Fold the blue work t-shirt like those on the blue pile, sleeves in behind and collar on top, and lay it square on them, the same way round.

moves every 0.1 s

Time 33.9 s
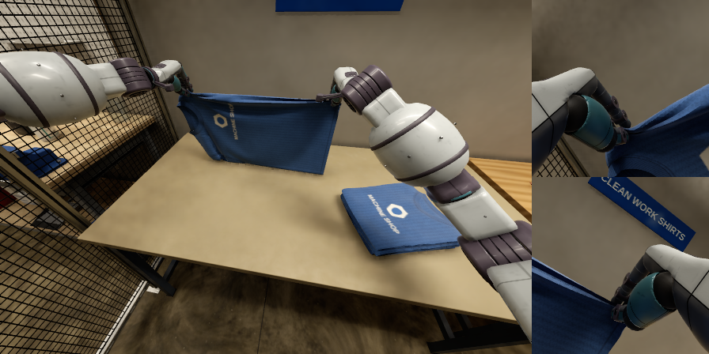C541 R563553421512576564514435575000t522545653i529565656m507563655e618585289 L417554448512576564486565425000t520454654i532436655m505437654e347525296 E510542

R500501498 L499501499
R499501497 L499502497
R499502494 L498503494
R498504491 L498504491
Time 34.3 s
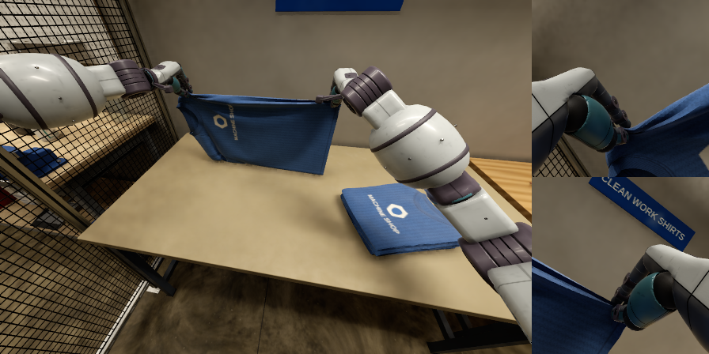C541 R562554419512576564514435575000t522545653i529565656m507563655e619585288 L417555446512576564486565425000t520454654i532436655m505437654e346526295 E510542

R497506488 L497506488
R497508486 L496507486
R497509483499500500500 L496510483500500501500
R496512480e507507489 L496512481
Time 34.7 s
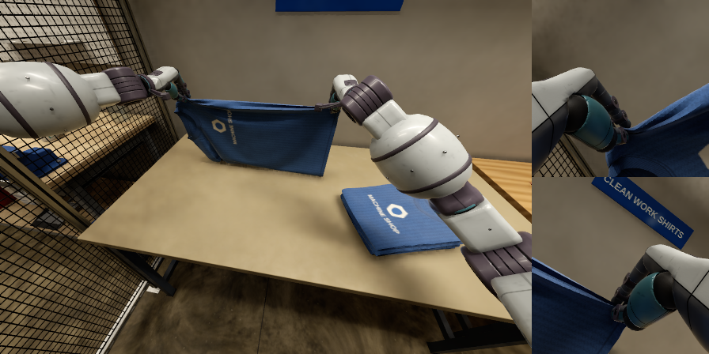C541 R561558413511577563514436575000t522545653i529565656m507563655e620589285 L416558440512576564486565425000t520454654i532436655m505437654e343528291 E510542

R495514477e508508487 L495515478
R495515475e507510486 L495516475499500500500
R495517474e507512485 L494518474
R495518474499500500500e507511485 L494519474e489503481
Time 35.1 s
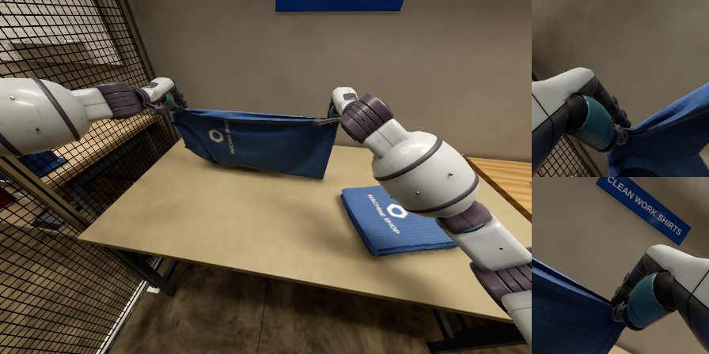C541 R559564403512577563514436575000t522545653i529565656m507563655e623593279 L413565429511577563486564425000t520454654i532436655m505437654e338531283 E510542

R495520475e506511484 L495520475499500501500e490500481
R496520475498501500500e506511484 L495519475498500501500e491501482
R497521475 L495522475
R496522475 L495522475
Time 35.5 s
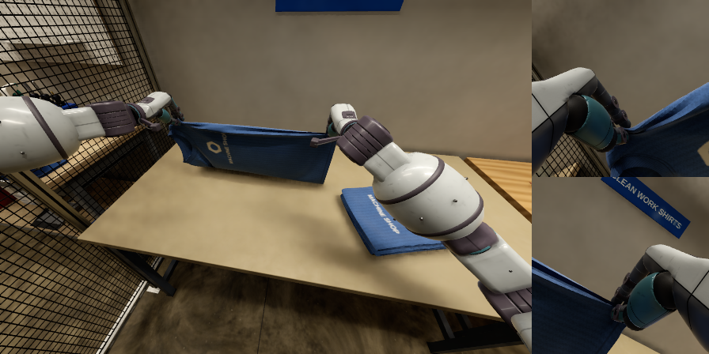C541 R557573392512578562514437576000t522545653i529565656m507563655e626598272 L411574419511578562486563424000t520454654i532436655m505437654e334533275 E510542

R496521476499500500500 L495522476499500500500
R496522475 L495522476498500500500
R496522475498500500500e507509482 L495523476
R496522476e507508482 L496522476
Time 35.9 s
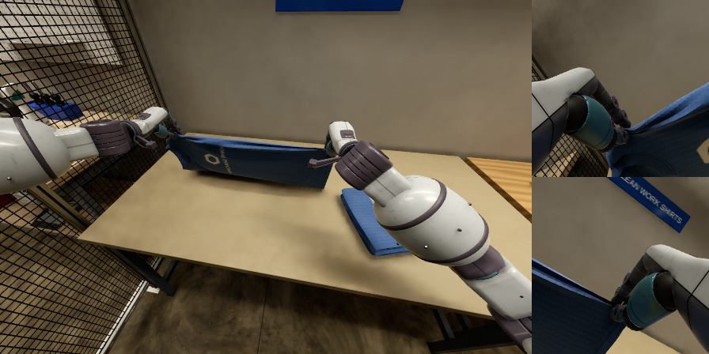C541 R555582381511579561514438577000t522545653i529565656m507563655e628603263 L409583408511578561486562423000t520454654i532436655m505437654e330536267 E510542

R496522477e506508481 L496523476499500500500
R496523476499500500500 L495523476
R496522476 L495523476499500500500
R496523476498500500500 L495523477
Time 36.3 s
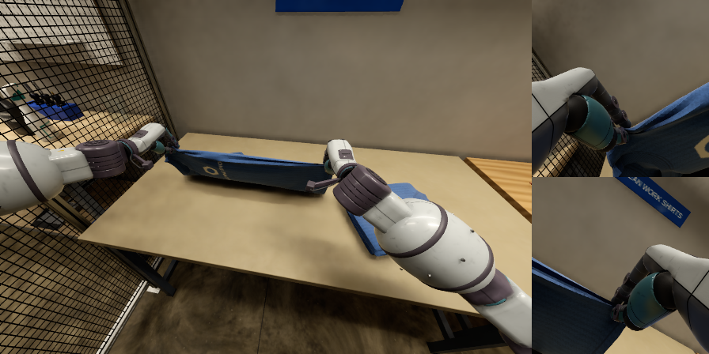C541 R553592371511579560514439578000t522545653i529565656m507563655e630608255 L408593398511579560486561422000t520454654i532436655m505437654e328539259 E510542

R496523477 L495523477499500501500
R497523477e504508481 L495524477
R496523477e505507480 L496524477498500500500
R496523477499500500500 L495524477
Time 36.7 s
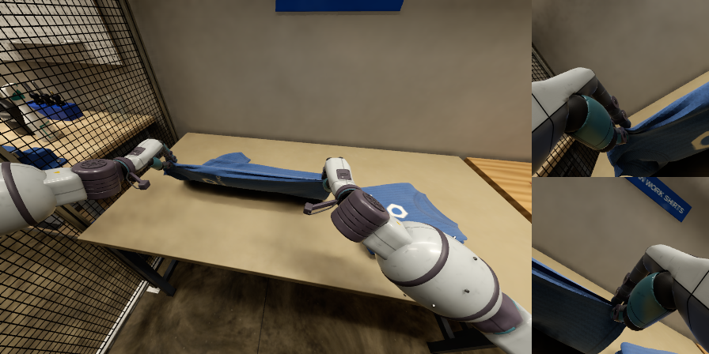C541 R551602362511580559514440579000t522545653i529565656m507563655e632611247 L406603388510580559486560421000t520454654i532437655m505437654e326541252 E510542

R496523477 L495522478e497508483
R497524477e502508479 L495524477e497510482
R496523476499500500500e502506478 L496524477499500500500
R496520477e502504478 L496523476
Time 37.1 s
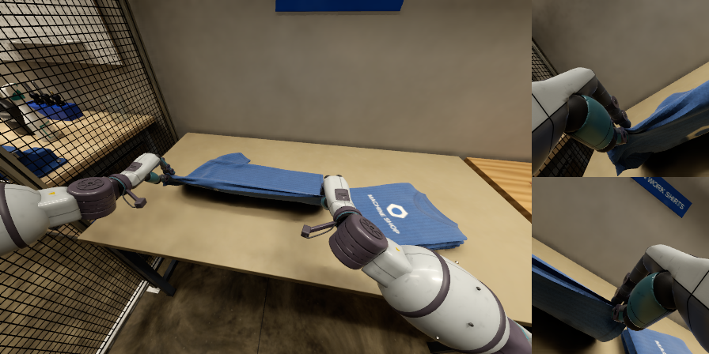C541 R549611352511580558514441579000t522545653i529565656m507563655e632615238 L404612379510581558486559421000t520454654i532437655m505437654e325544245 E510542

R496525476498500500500e501507479 L495528474
R496522476e501506479 L495522476499501501500
R496522476e501505479 L495523476
R496522476499500500500e501505479 L495522476499500500500
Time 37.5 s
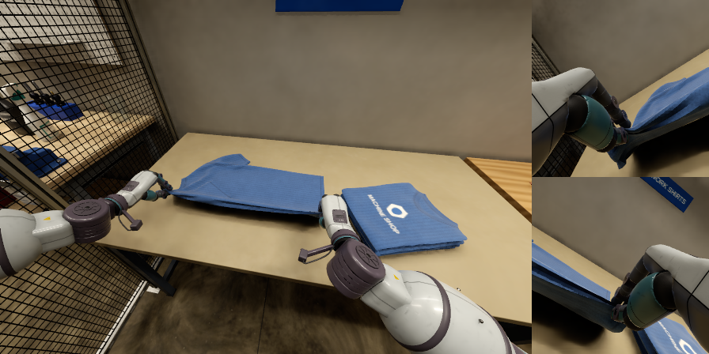C541 R547621342511581557514442580000t522545653i529565656m507563655e633617228 L402622368510581558485559420000t520454654i532437655m505437654e324546238 E510542

R496522476e501505478 L495523476
R496522475499500500500e501504478 L495522476499500500500
R496521475e501503479 L495521476
R496519476499500500500e501503480 L496520476
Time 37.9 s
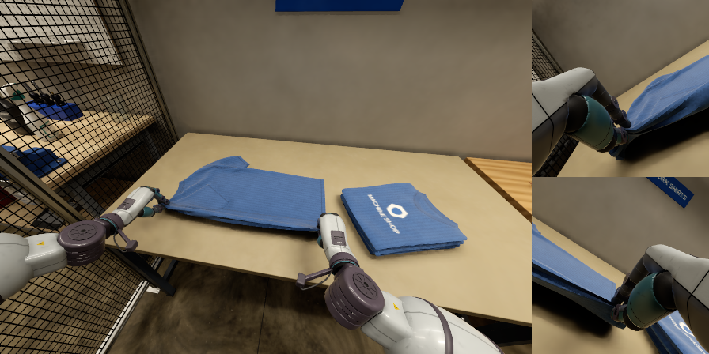C541 R545630331511582557514442580000t522545653i529565656m507563655e633619219 L400631358510581557485558420000t520454654i532437655m505437654e323548231 E510542

R497517478e500502482 L496517478499500500500
R497515480e500502483 L496515480e501508481
R497512483e500501486 L496512483
R497510485e500501488 L497510485
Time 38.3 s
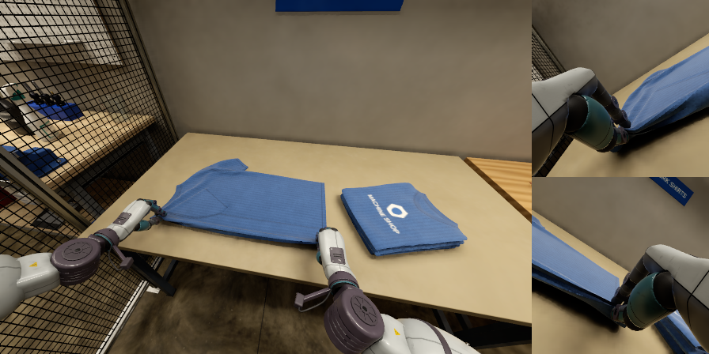C541 R544635323511582556514443581000t522545653i529565656m507563655e634620212 L399636350510582557486558420000t520454654i532437655m505437654e323552224 E510542

R498508488e500500491 L497508488
R499506491 L498507491
R500504494 L499504494
R500503496 L499502496
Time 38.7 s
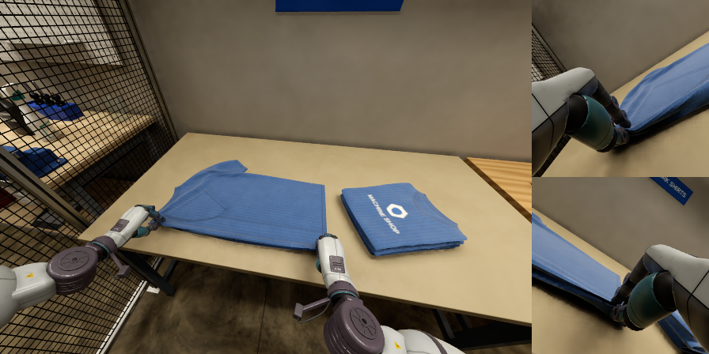C541 R543638319511582556514443581000t522545653i529565656m507563655e634620208 L398639346510582557486558419000t520454654i532437655m505437654e324553219 E510542

L499501498
hold
R500500500
hold
Rt504534486i499475489 Li497524489m502509495
R500500499t502522491i500486494m499498497 L500500499t504477490i497513494m502501497
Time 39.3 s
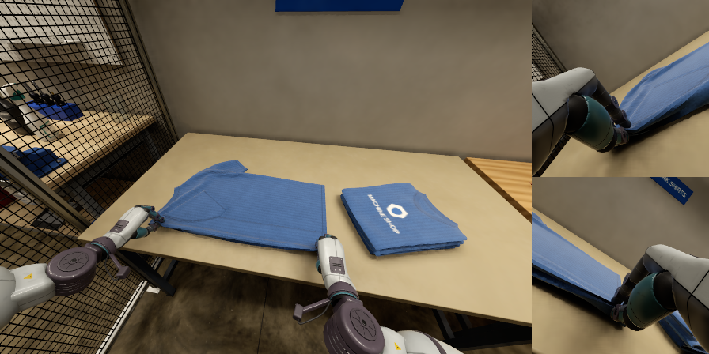C541 R543638319511582556514443581000t522545653i530565656m507563655e634620208 L398639346510582556485557419000t519454654i531436655m505437654e324553219 E510542

R500499498t500498498i500510500m498513500 L500499499t502501498i499491500m501487500
R500499498t500482499i500522499m499520500 L499499498t502519500i500477500m500481501
R500499498t499478500i499523499m500525500 L499499498t503522501i500477500m500476501
R500499498i500518499 L500499498t501519501i500480499
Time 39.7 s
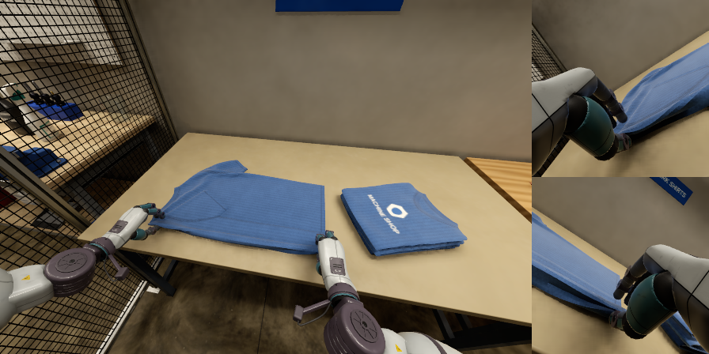C541 R543638319511582556514443581031t522532652i530583655m506583654e634620208 L398639345510582556485557419031t521468653i530417655m506417655e324553217 E510542

R500499498t500493501i500507500m500508500 L500499498t500507500i500492499m500492500
R500499498t500499501 Li500498500
L499499498t500502500i500501500
R499499499 Lt500503500
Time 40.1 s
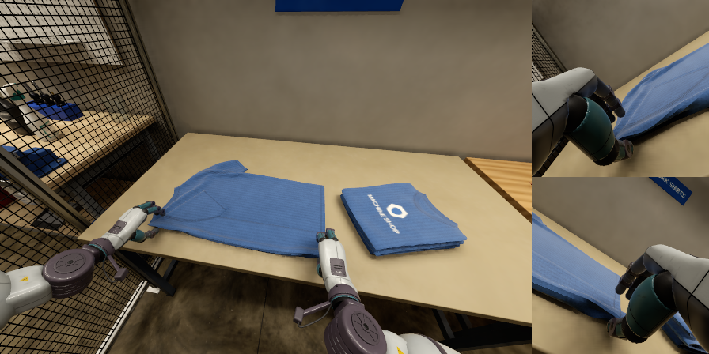C541 R543637318511582556514443581045t521525653i530591655m506591654e634620207 L398638345510582556485557419044t522473653i530409655m506409655e324553216 E510542

R499499498 L500499499t500502500
Lt499500500
Lt500499500
L500500500
hold
R500499500 L499499500e501503496
